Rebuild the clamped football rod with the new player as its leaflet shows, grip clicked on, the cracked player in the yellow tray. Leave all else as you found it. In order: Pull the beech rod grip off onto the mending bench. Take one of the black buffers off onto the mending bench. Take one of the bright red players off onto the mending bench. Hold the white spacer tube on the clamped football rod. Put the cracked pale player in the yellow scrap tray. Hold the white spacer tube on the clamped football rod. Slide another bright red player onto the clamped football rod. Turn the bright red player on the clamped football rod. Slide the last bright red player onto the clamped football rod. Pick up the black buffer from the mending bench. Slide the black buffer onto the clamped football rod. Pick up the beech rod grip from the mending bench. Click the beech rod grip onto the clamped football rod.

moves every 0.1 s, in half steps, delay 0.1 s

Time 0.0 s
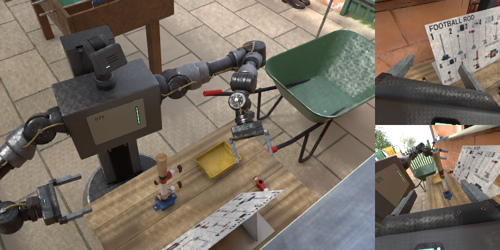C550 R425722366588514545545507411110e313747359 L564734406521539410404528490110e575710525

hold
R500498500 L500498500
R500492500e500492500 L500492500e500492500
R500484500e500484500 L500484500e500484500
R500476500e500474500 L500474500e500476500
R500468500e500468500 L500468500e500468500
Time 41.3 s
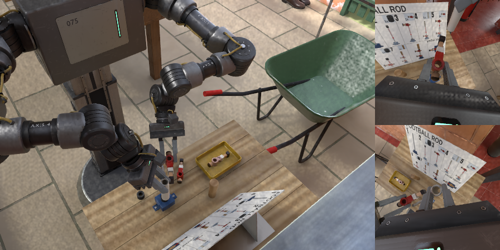C550 R488700360552585492485500401023e394632350 L486715390509568427401500488027e541659455

L476496503e479468467
hold
hold
hold
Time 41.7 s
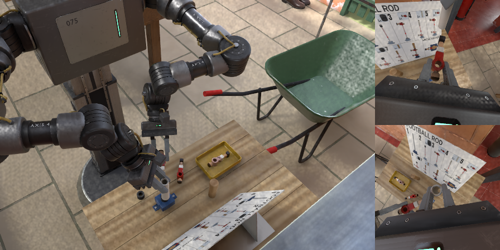C550 R489700360552585492485500401023e394632350 L483715391508568427401500489027e538655451

hold
L500512500
L500526500
L502536500
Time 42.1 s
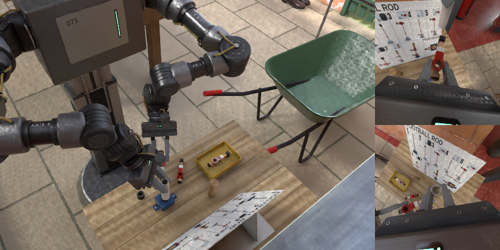C550 R488700360552585492485500401023e394632350 L483717390508568427401500489027e539658452

L502538500500500500500
L502544502500494500500
L500554502500488500500
L502580500500478500500
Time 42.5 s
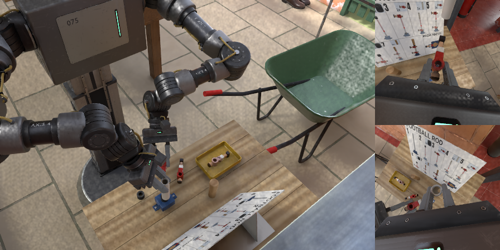C550 R488700360552585492485500401023e394632350 L483726390511568428401500485027e539666455

L502604500500470500500
L502616502500464500500e448564486
L502618502498464498500e441556481
L502620502498464498500e435554482
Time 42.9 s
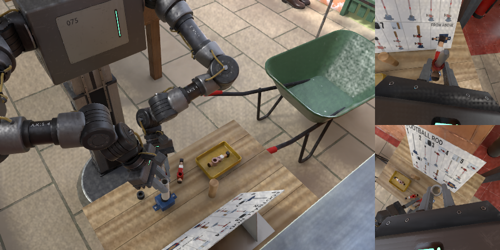C550 R489700360552585492485500401023e394632350 L483748390526568432407500464027e529679453

L502618502500464500500e433560489
L502608502500466502500
L502590502500472500500
L502566502500482500500
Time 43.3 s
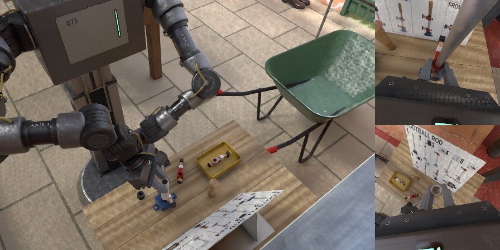C550 R488700360552585492485500401023e394632350 L483770391542568440418500443027e516690452

L502542502500492500525
L500520502
hold
hold
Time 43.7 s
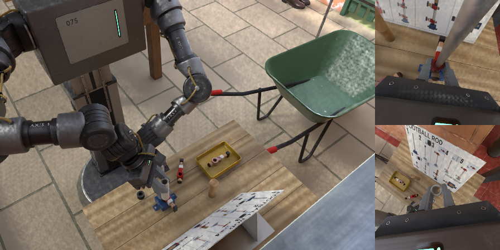C550 R488700360552585492485500401023e394632350 L484775391544568441420500440044e512692451

L500500500
hold
L498498500
R499500504 L493490507
R500500510 L487480519500502500500
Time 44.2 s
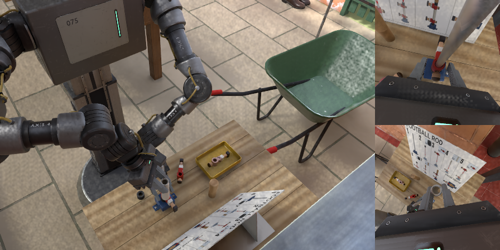C550 R488700360552585492485500401023e394632350 L484775391544568441420500440052e513692451

R498500521 L479468539505508503500
R496500529 L479460555509516506500
R494502542e507496503 L491468567514524507500
R494504550e511494504 L506484570516530509494
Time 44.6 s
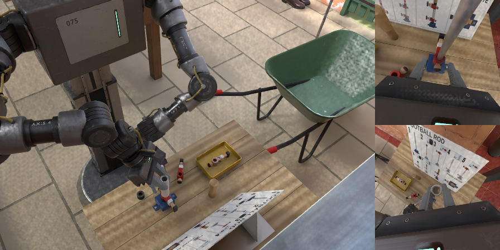C550 R488700364552585492485500401023e395632350 L480769399537572441416500447052e520693458

R491504557e515492505 L520500569518534509500
R490504561 L527510564520536508500
R488504564 L533516563522536508500
R491506565 L537518560522534508500e563434518
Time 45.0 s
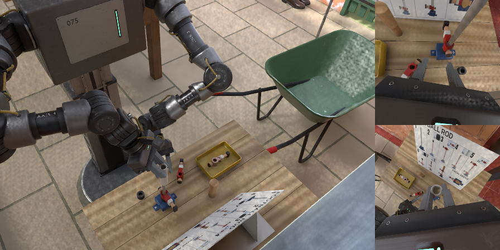C550 R486701375552585492485500401023e398631351 L484769412520580444405501467046e533679458

R490506561 L541522561522534506500e566464552
R493504556 L541524561522534506500e564488573
R495502546 L545524560521534504500e557496580
R495502536 L545524560521532502500e549504582
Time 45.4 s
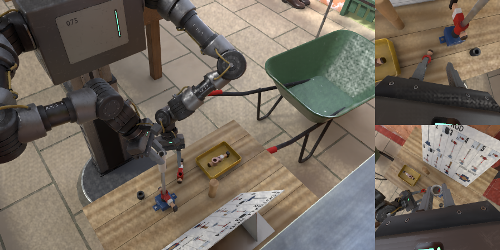C550 R485702387552585492485500401023e404631353 L491773424505588454401500490046e546675470

R497502523502500500500 L534520548516526501500e535508571
R497502515 L524514536510518500500e523510554
R497500507 L512506518e510506531
Le504502511
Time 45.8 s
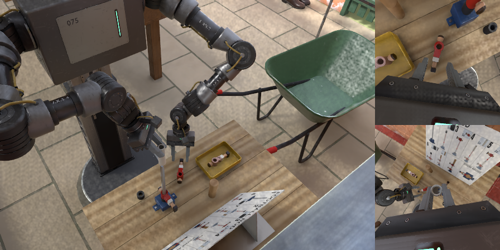C550 R484702392552585492485500401023e406631354 L498777433498593462400500506046e551676481

hold
hold
R500512500
R500524500 L500500500
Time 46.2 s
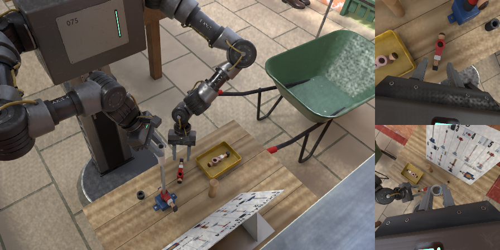C550 R484702392553585492485501401023e406631354 L498777433498593462400500506046e551676482

R500532500
R500534500
R498540500
R498544500
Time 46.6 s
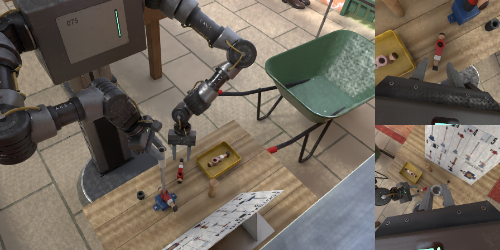C550 R484709392552585492485501401023e406637354 L498777433498593462400500506046e551677482

R500564500
R500584500
R500602500
R500606502
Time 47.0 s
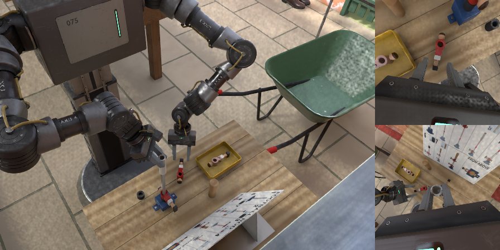C550 R484723392552585492485500401023e404651355 L498777433498593462400500506046e551677482

R500610500e487582515
R500608500
R500596500
R500580500
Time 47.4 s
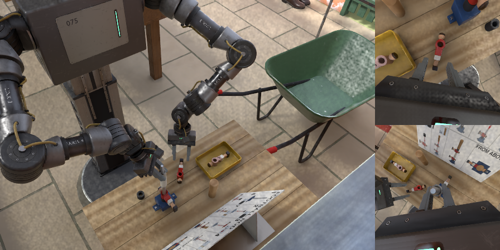C550 R484744392552585492485500401023e402666358 L498777433498593462400500506046e551677482

R500558500
R500534500498500500526
R500516500
hold
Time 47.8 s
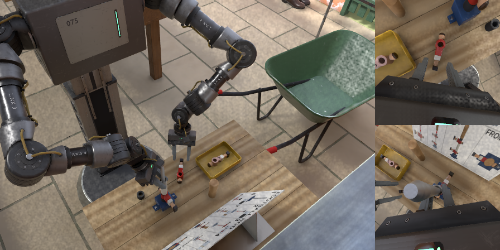C550 R484755392552585492485500401023e401672360 L498777433498593462400500506046e551677482

hold
hold
hold
R498498500
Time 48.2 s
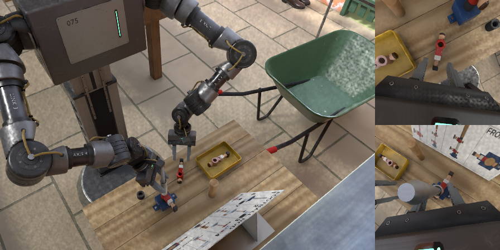C550 R484755392552585492485500401049e401672360 L498777433498593462400500506046e551677482

R492488502
R484478503500502500504
R475466507500508498500
R464462513501516494500
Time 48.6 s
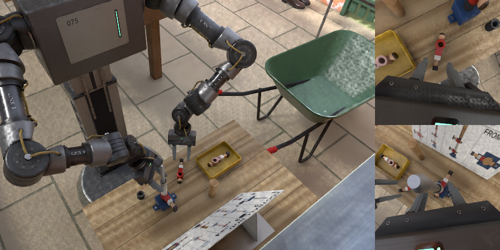C550 R481752392552585491483500402053e399670358 L498777433498593462400500506046e551677482

R460478522498524492500
R463504528496532491500
R477526529496536489500
R490540520496538489500e511558534
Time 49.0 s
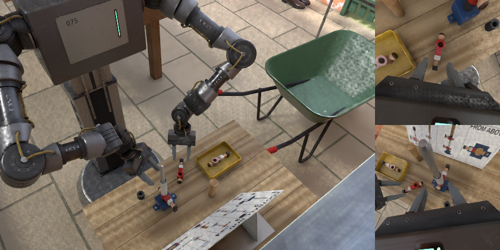C550 R474750397555581478464500407053e397676360 L498777433498593462400500506046e551677482

R500548512494538489500
R507548505494538489500
R512548498492538489500
R517546493492536489500
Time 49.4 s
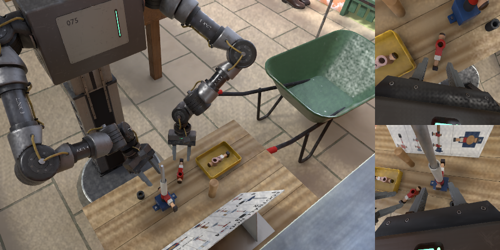C550 R475760398552576461440500420053e401687368 L498777433498593462400500506046e551676482

R522548487492536489500
R523548483492536491500
R526546478493532493500
R525544474493524495500
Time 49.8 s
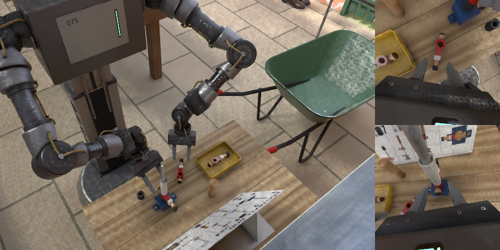C550 R480770395545570445423500436053e408693378 L498777433498593462400500506046e551676482

R521534473495514497500
R514526479
R510512488
hold
